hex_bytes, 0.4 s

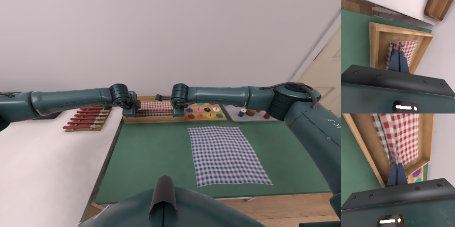R 31 387 469, -2 82 58, -4 -58 81, 2. L -184 386 463, -3 82 57, -3 -57 82, 2. Base. Camera 437, 0 66 75, 100 0 0

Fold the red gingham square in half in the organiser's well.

8017E87F2800800800FFF8017E17EF800800800FFF800800800
